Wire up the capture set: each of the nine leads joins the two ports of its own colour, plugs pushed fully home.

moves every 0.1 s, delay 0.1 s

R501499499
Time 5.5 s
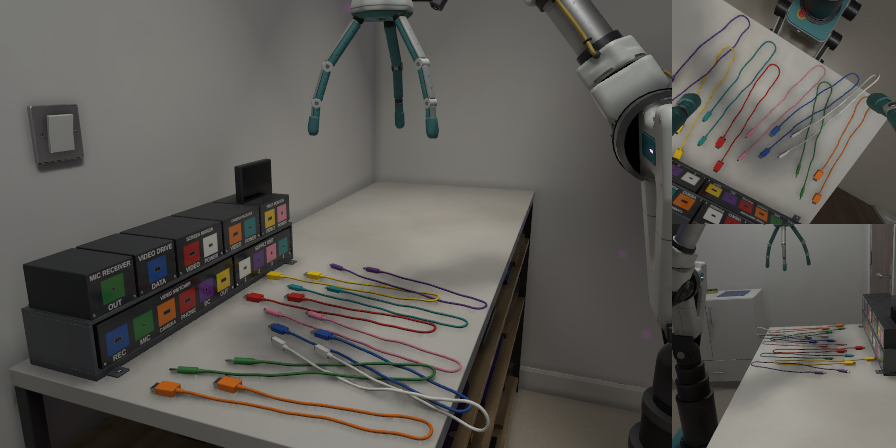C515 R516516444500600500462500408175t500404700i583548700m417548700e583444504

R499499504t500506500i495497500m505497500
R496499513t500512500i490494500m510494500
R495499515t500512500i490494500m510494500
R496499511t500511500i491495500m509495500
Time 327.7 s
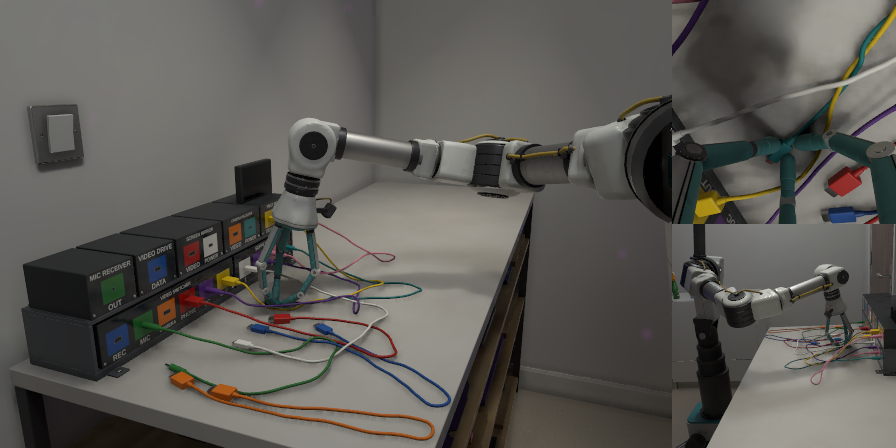C515 R472595480476597500523506403013t500489699i514510698m493508699e575540499

Rt500501499i500499500m500496499
Rt500494500i502500501m493499500
Rt500491501i503500502m490502501
Rt500492501m489503501
Ri504500502
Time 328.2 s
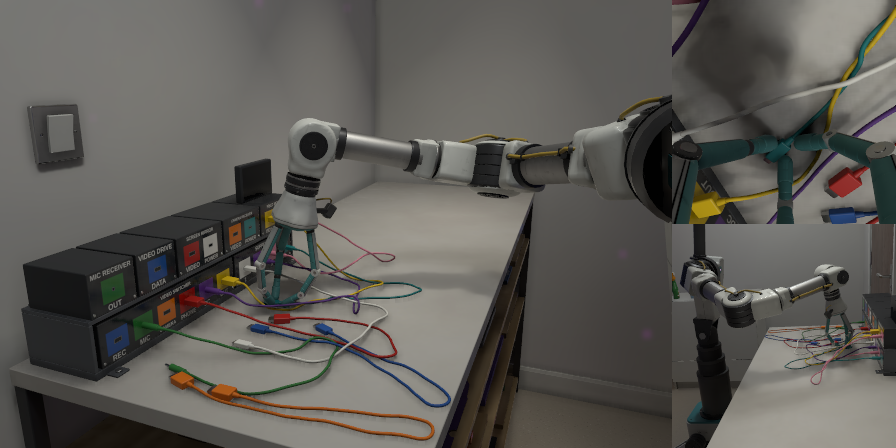C515 R472595480476597500523506403021t500482699i514510698m486508699e575539499

R500499499501499500500t500499500i505500502m498501500
R500498497501495500500
R501497495500492500500i506500502
R501497495500493500500
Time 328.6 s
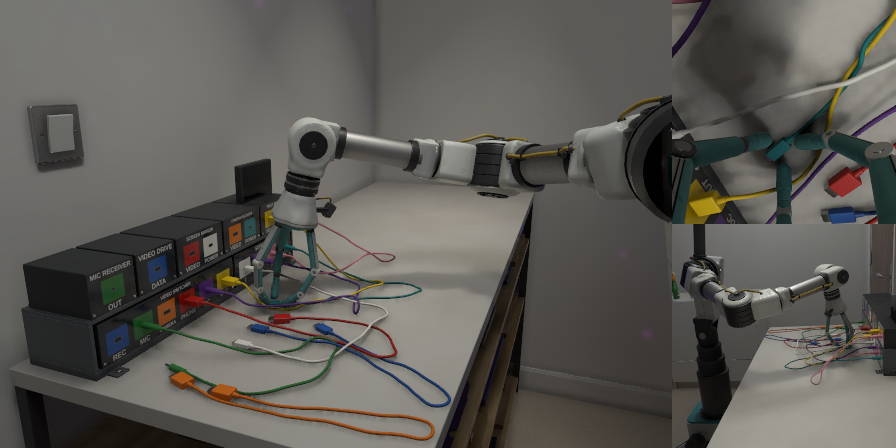C515 R472595480476597500525507403026t500480700i515510699m482510700e575539499

R501497497500496500500i505502502
hold
hold
Ri502502500
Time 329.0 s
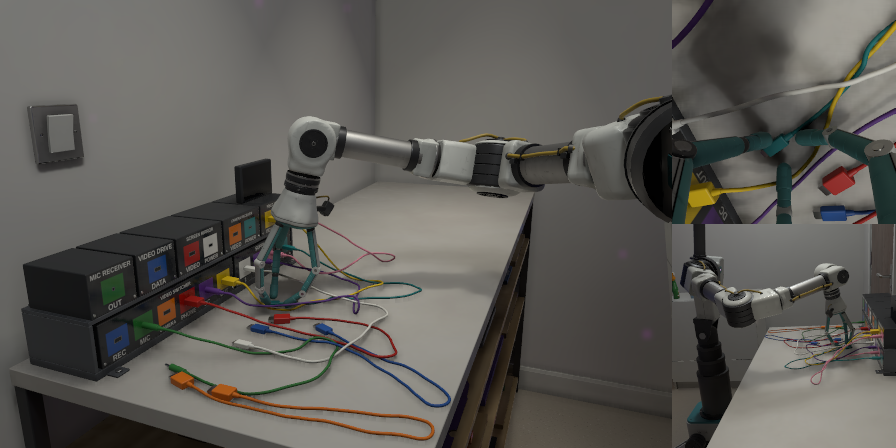C515 R472594479476597499531506405029t500480700i519509700m482510700e575539499

Ri501502500
R501496499500503500500
R501491499500507500500
R501494499500508500500i499500500
R501502499i498499499
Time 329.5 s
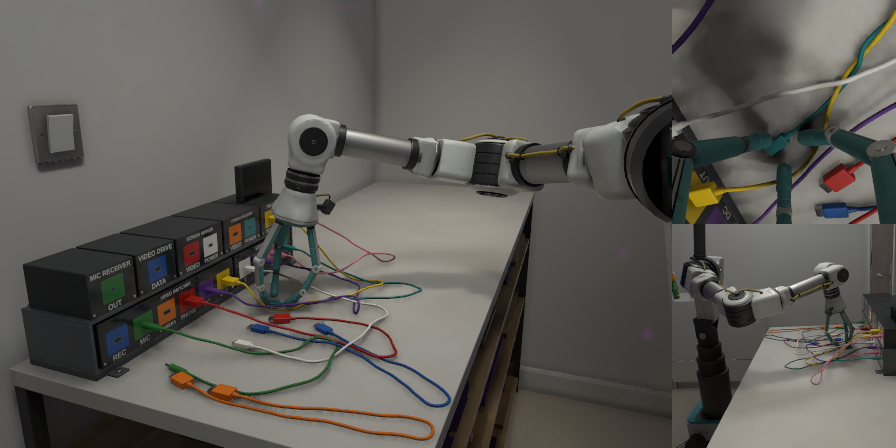C515 R472593479476597500525506403029t500480700i520511700m482510700e575539499

R501511499
R501514499t500502500i497499499m501499500
R500511499t500506500i495498500m504497500
R500510499i498499502
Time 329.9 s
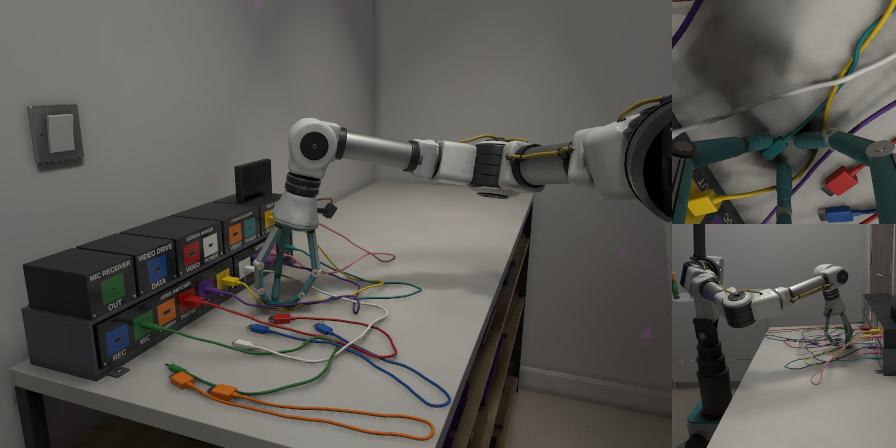C515 R472596479476597500523506403022t500482700i513508697m483509700e575540499

R499509500t500506500i500500502m504498500
Rt500506500i501500503m505498500
Rt500501500i501499503m505498500
Rm500499500
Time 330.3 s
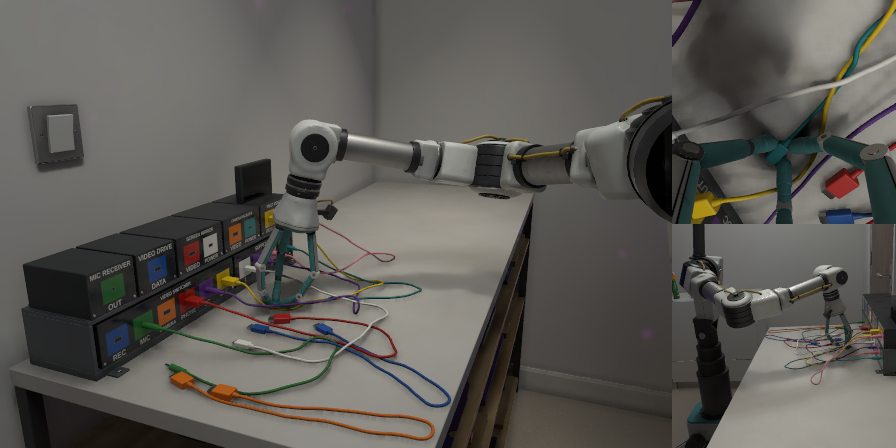C515 R472596479475597501523507403014t500486700i509507697m487508700e575540499

Rt500504499i503500502m502498499
R500508499t500509498i500498500m507495497
Rt500513496i495495498m513492495
Rt500513496i493493497m513491495
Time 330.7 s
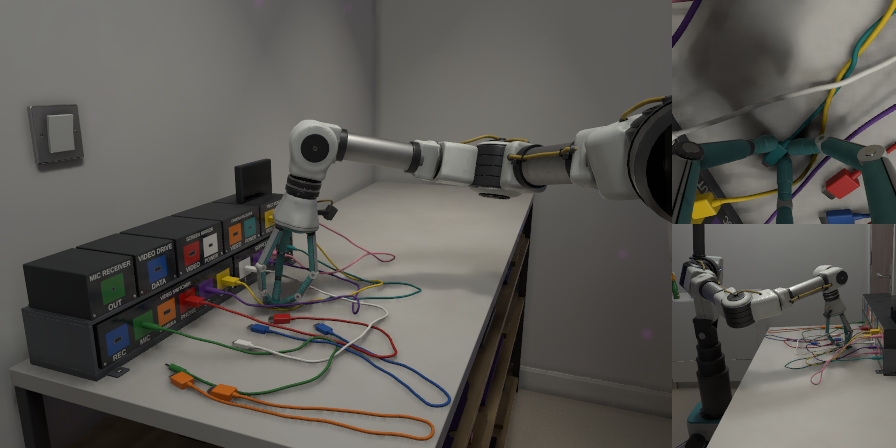C515 R472596479475597501523507403010t500487699i506506697m491507699e575540499

R500508498m510491495
Rm507491496
R500508497500500499500t500510497i497494498m504492497
R500508496503500499500t500508499i500495500m501493499
R500508495505500499500t500506499i502496501m500494499
R500508495t500506499i502498501m502496499
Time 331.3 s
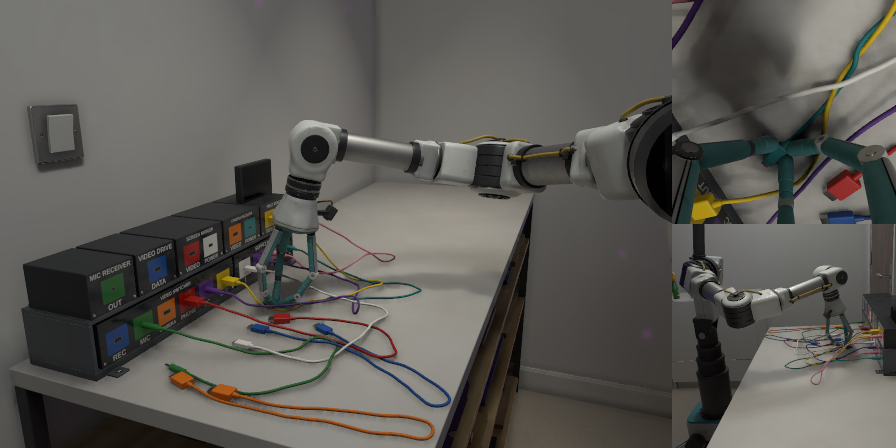C515 R472596479475597503523509403009t500487699i506506697m491507699e575540499

Rt500505499i502499501m502497499
Ri503500502
Rm501498500
Rt500505499i504501502
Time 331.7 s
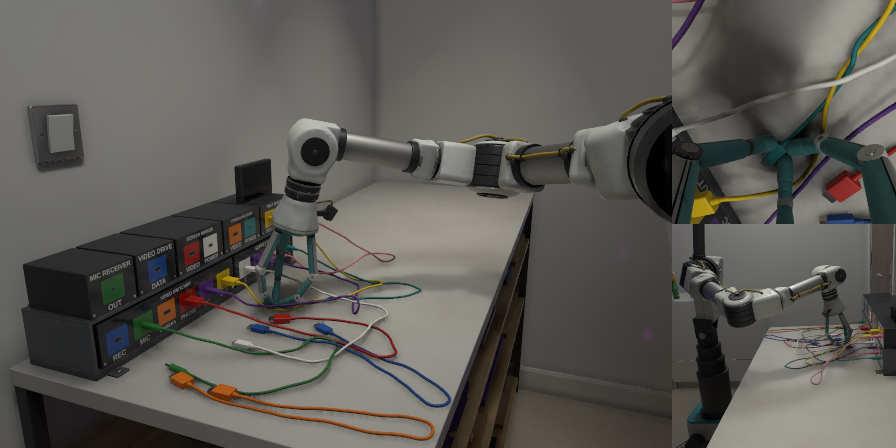C515 R472596479475597506523512403009t500486700i506505697m491506699e574540499

Rm500499500
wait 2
Rt500509498i498498500m506495498
Rt500513496i493495498m511492496
R500508498499499499500t500514496
R500507498498499499500
Rm510493496
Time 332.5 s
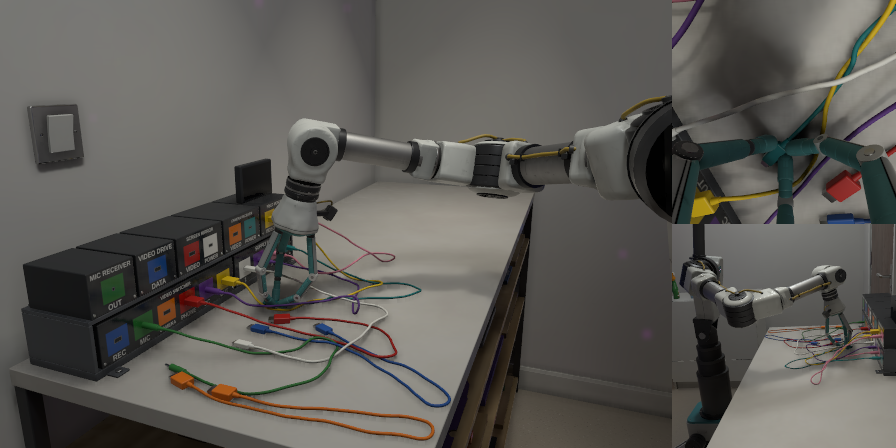C515 R472596479475597506523511403008t500486699i506505697m493506698e574540499

hold
hold
R501499498
R501490498499500500500
R501481499499502501500
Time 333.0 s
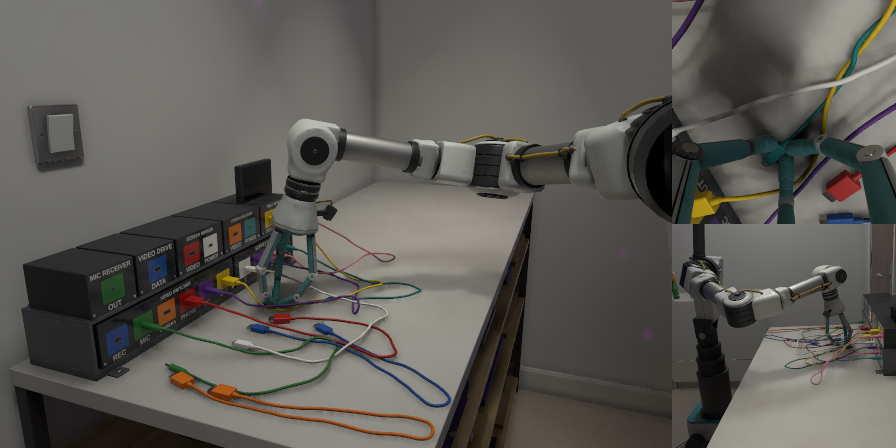C515 R472596479476597505523511403008t500487699i506505697m494507698e574540499

R501471501500504503500t500510497i495494498m506491497
R502466505501509506500t500508497i496495498m503492497e510486505
R503464510502514509500
R503463514503518512500
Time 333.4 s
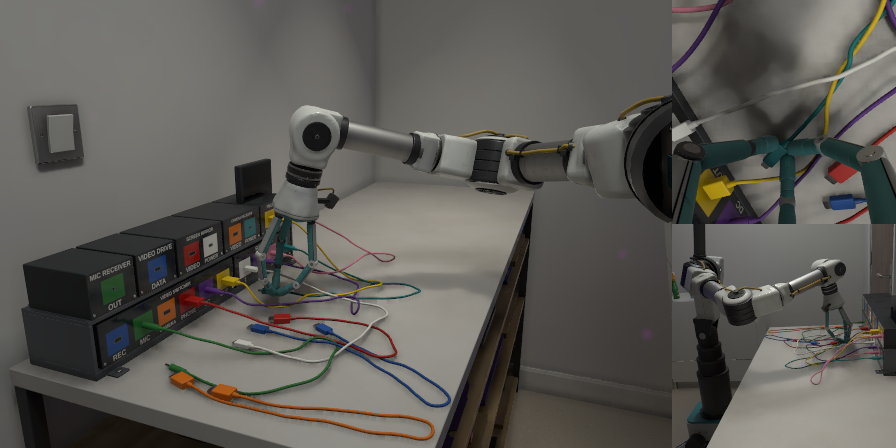C515 R472589480473596506519511402008t500487699i506506697m494507698e575537500

R504465516503519513500
R503466519503520513500
R503467521503519513500
R502467523502516511500
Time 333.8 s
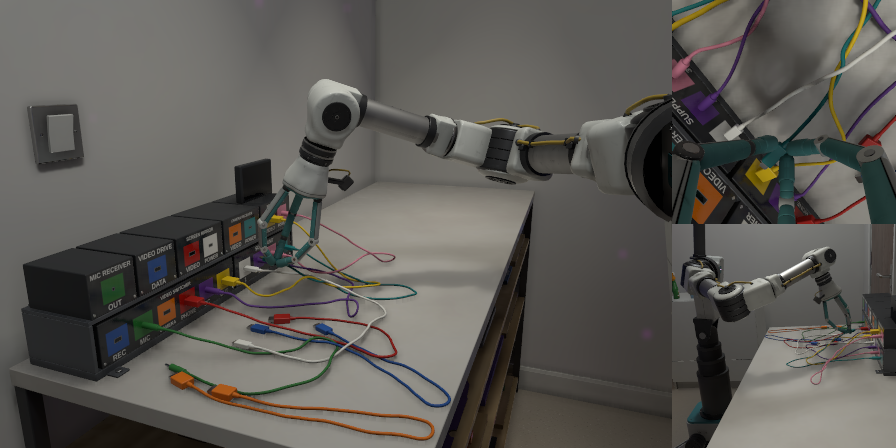C515 R472575487461590517492515402008t500487699i506506697m493507698e583532503

R503468524502512508500
R502471524501508505500
R502475521
R501483514
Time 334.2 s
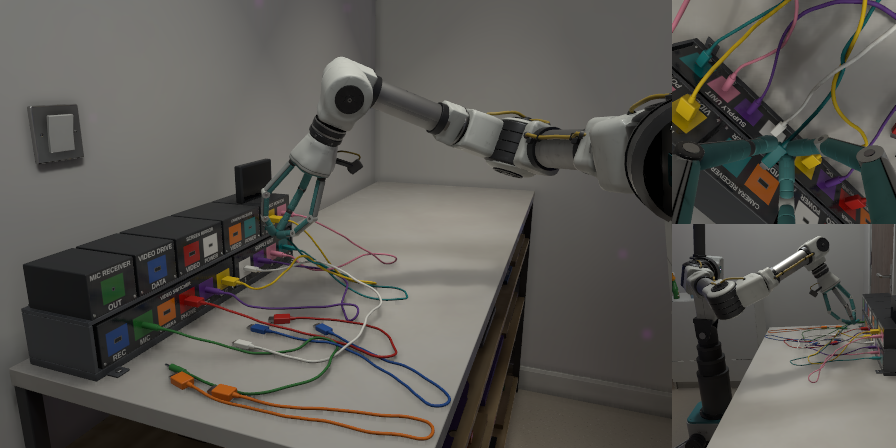C515 R473565496455586525477516404008t500487699i506506697m493507698e586529503

hold
hold
hold
hold
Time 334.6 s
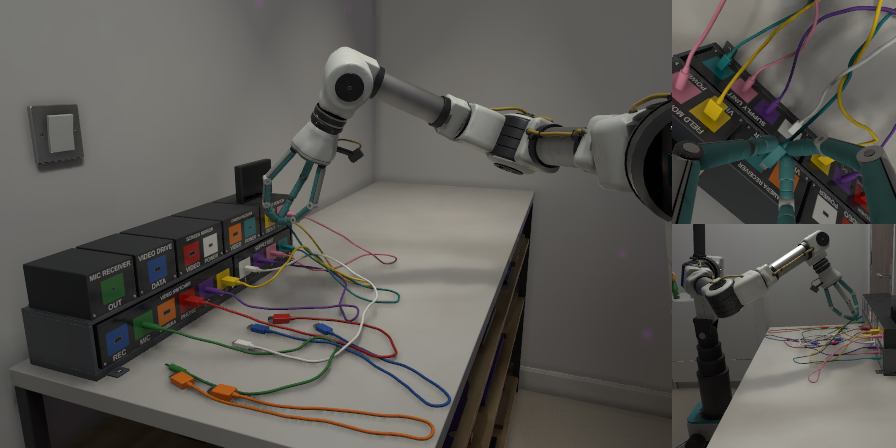C515 R473562499455586525476516404008t500487699i506506697m493507698e586528504

R497502502497500494500
R493505505494500488500
R489507507491499483500
R488508507490499482500
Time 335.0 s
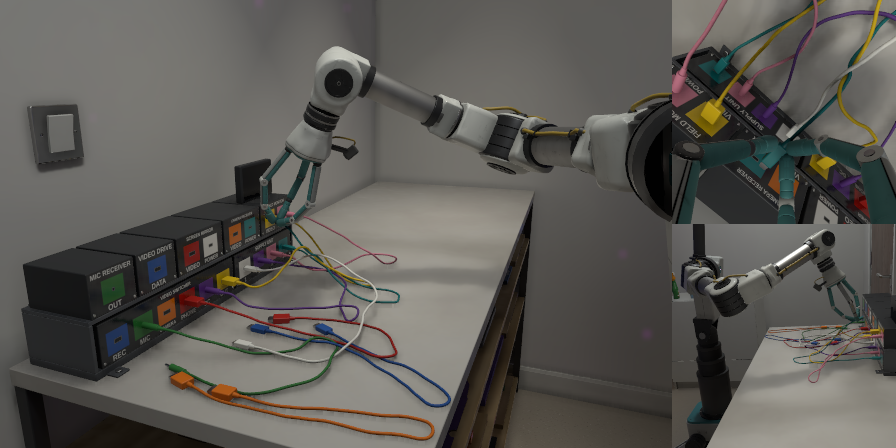C515 R471564501465591520478513403008t500487699i506506697m493507698e579528502

R490507507490499482500
R491508507492500483500
R494505504495500488500
hold
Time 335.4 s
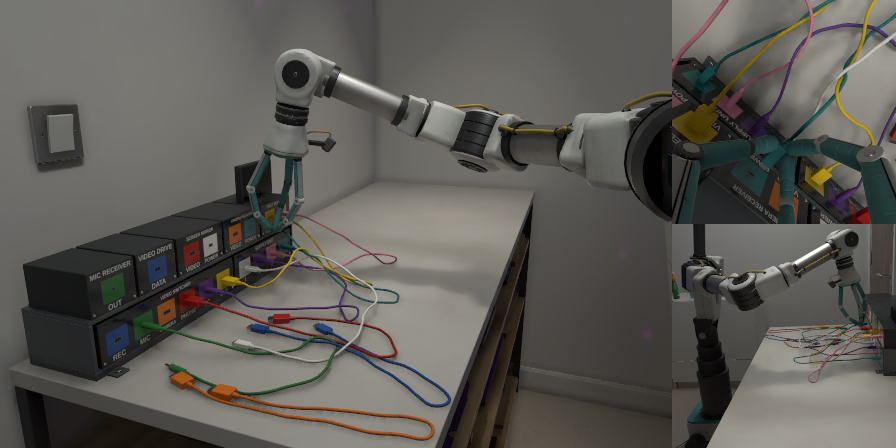C515 R469567503484598509481506402008t500487699i506506697m493507698e565526497

Ri496494497m504493498
hold
hold
hold
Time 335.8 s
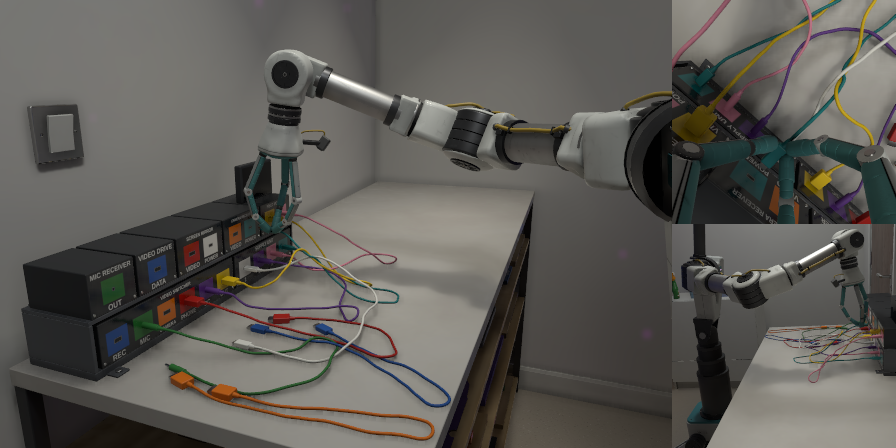C515 R469568503485598509481506402008t500487699i505506697m493507698e564525497

hold
R495499500500500498500
R491499501500500495500
R488498502
R490498502
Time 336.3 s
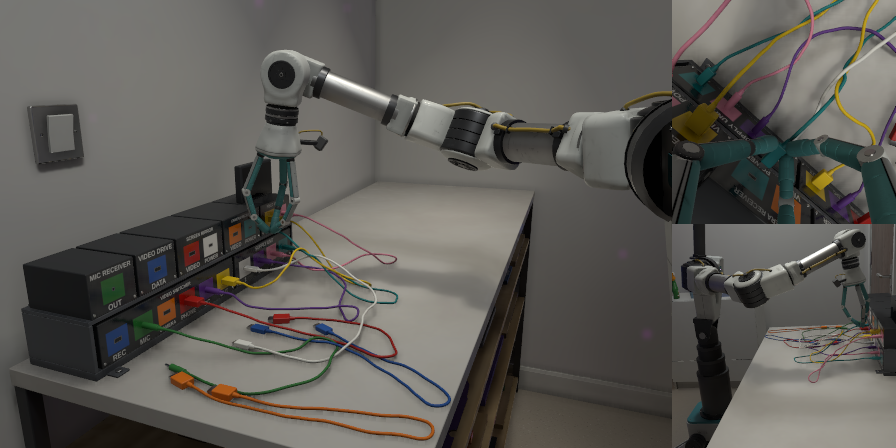C515 R467568503488599509481507402008t500487699i505506697m493507698e560524495

R493498502
R495499502
R496498501
R497498500
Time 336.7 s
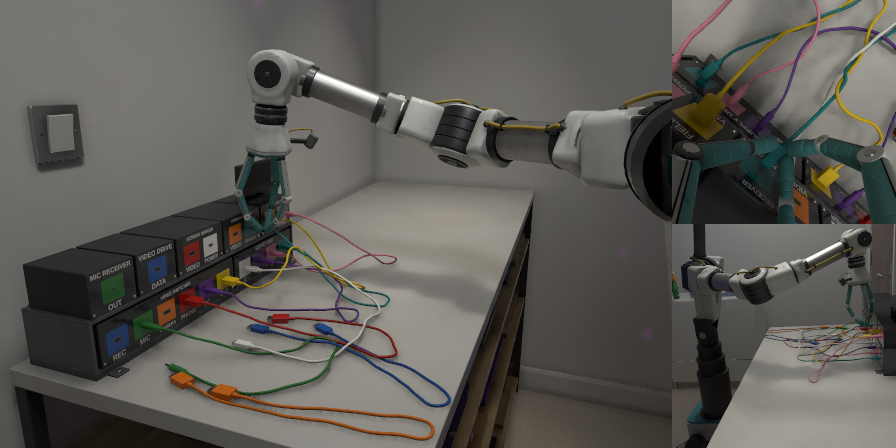C515 R465568504490599509481507402008t500487699i505506697m493507698e557523494

hold
hold
Rt500510497i494493497m505491497
Rt500511497i492492497m507490497
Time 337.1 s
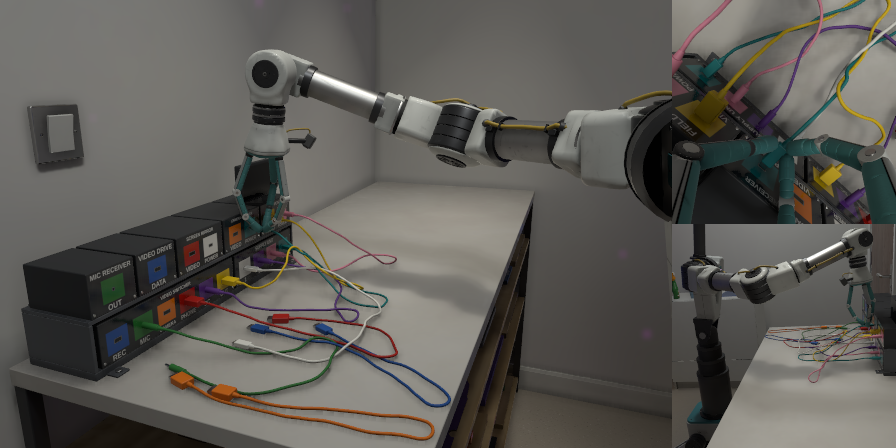C515 R464568505490599509481507402008t500487699i506506697m493507698e557523493

Rt500512496i492492496
hold
R499498499
R498497499500501500500
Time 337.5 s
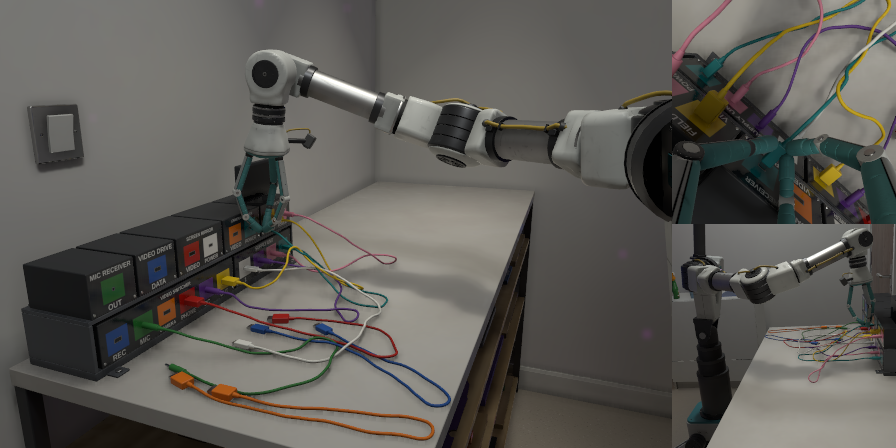C515 R464568505490599509481507402008t500487699i506505697m494507698e557523493

R497497499
R496497499
R496497500501501501500
R496497500
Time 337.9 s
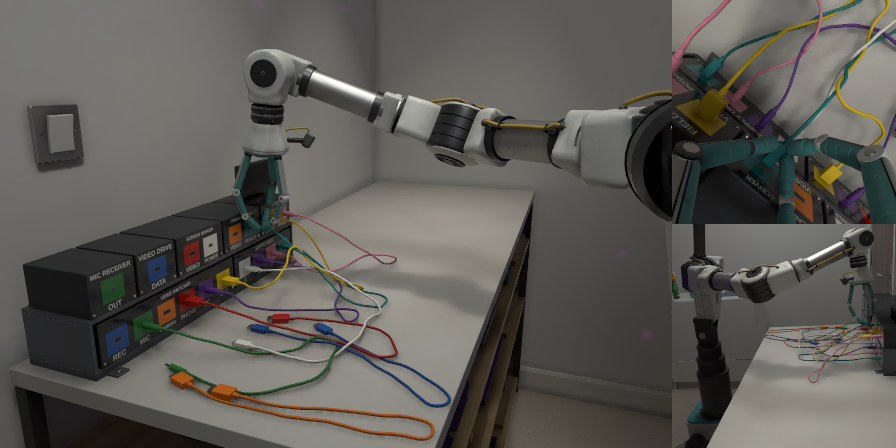C515 R464567505490599509480507402008t500487699i506506697m494507698e556523493

R496497500
Ri490492495m505489496
hold
R497499500500500500500
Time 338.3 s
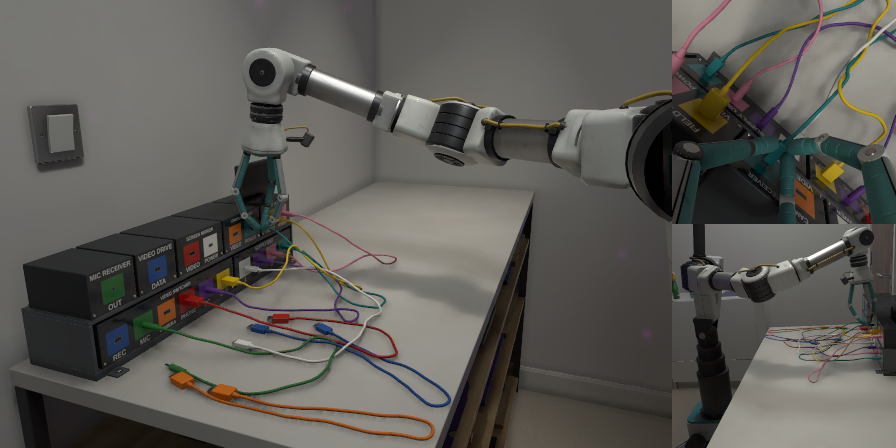C515 R463567505490599510479507402007t500487699i507505697m495506698e555522493

Ri490493496m503491498
hold
hold
R499500499i489492495m502490498
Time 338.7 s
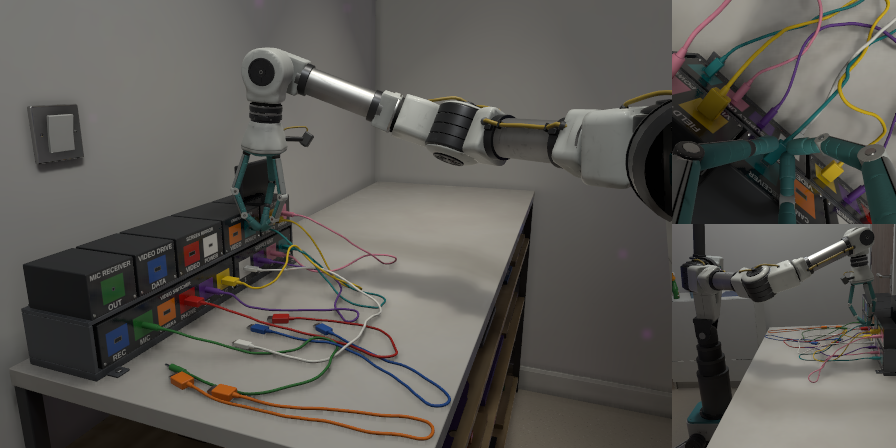C515 R463567505490599509479507402007t500487699i507506697m496506698e555522492

R501500498
R503501497
R505501497500500501500
R507501496501500503500
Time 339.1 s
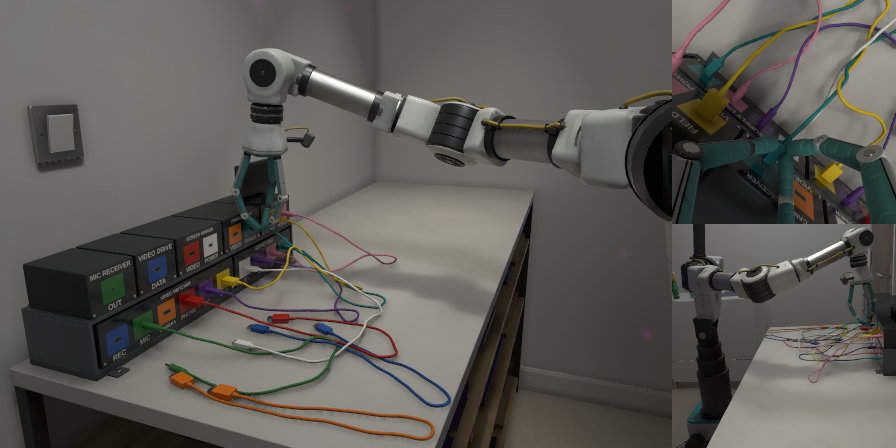C515 R464567504490599509479507402002t500490698i502503695m493505699e556523493

R510500495502500505500i497497499m509494495
R514503491503498506500t500505499i503502502m506496497
R516508488502496505500t500502500i507504503m502498498
R518513484501492505500
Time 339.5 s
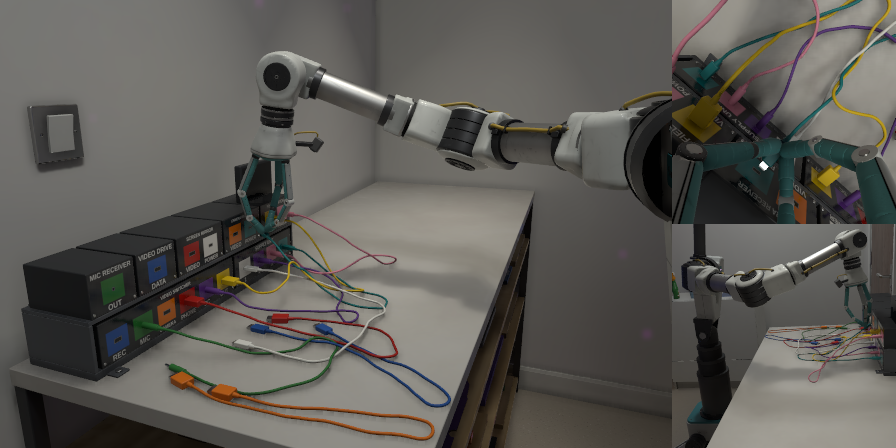C515 R467569503484598512481509402002t500491698i503502696m494506698e564526497

R519516481501489505500
R519516477501487506500
R518516475501486507500
R516516473501486507500
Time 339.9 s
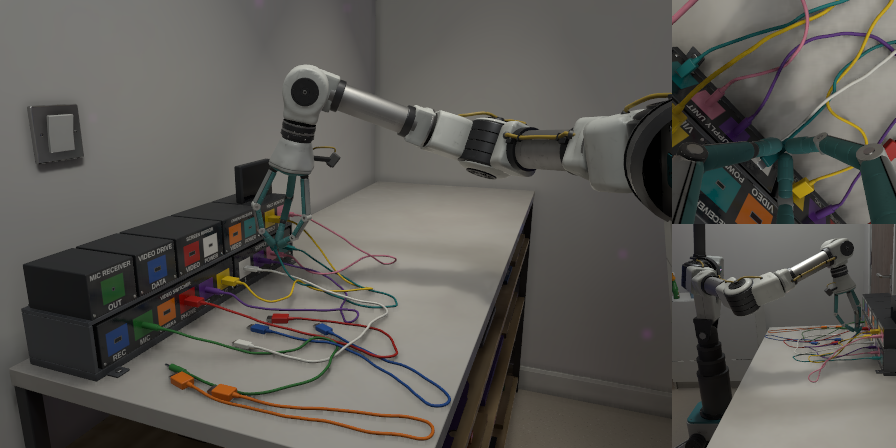C515 R473575496475596511494509401005t500491699i507504697m493506698e575531501

R515516472501486507500
R514514470501486506500
R513513470501487506500t500503500i498499500m503498500
R511512469501490504500t500504499i496498499m504497499
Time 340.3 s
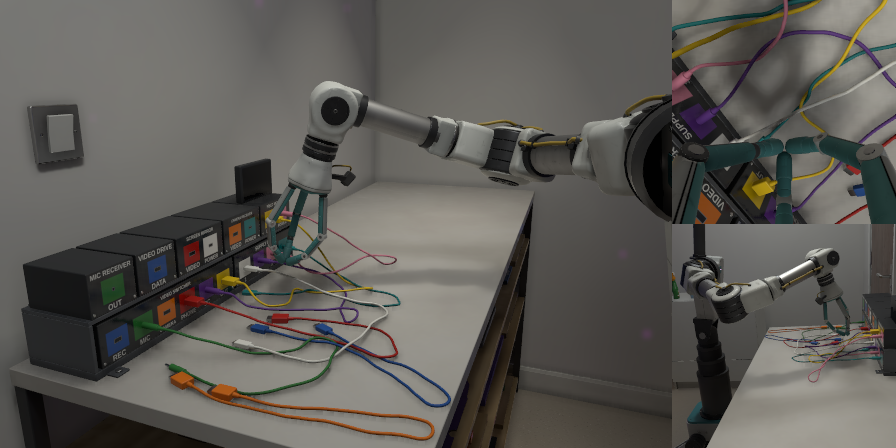C515 R477580486466594508509511401002t500493698i507504697m494504697e584534502

R509509473500494503500t500501501i500500502m499500502
R506505482t500502501i500500502m500500502
Ri499500502m501499502
Rt500504501i497498501m503498501
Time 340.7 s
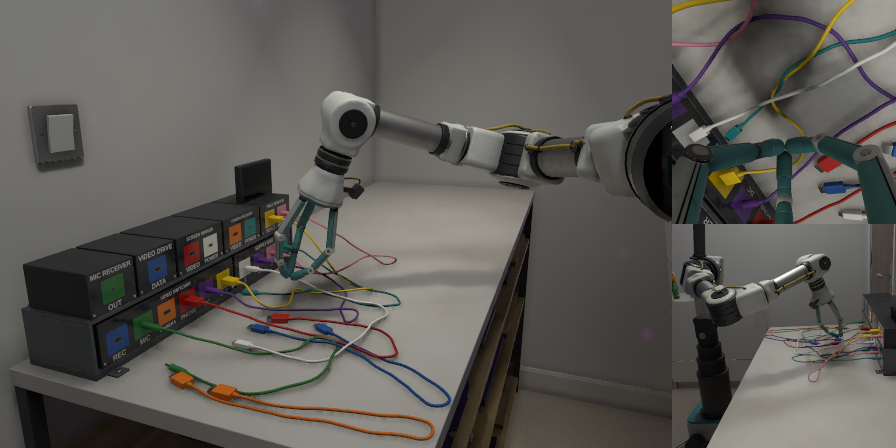C515 R479583480463593506514512402001t500494700i507504699m494504700e587536503

Rt500503500i496498500m504497500
R499499500500501499500t500496499i502501499m497501499
R493499505498505497500t500490499i507504499m492504499
R487500511497509495500t500491499
R483502514495513493500m495503500
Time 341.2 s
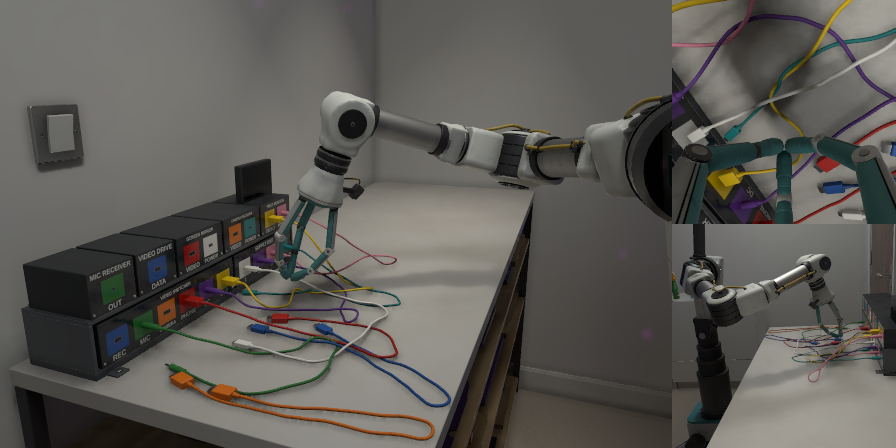C515 R478583480465593506512511401006t500491699i508505699m492505699e586536503

R483504515495516491500
R484506514494517490500
R486510513495516491500
R488516513496513493500
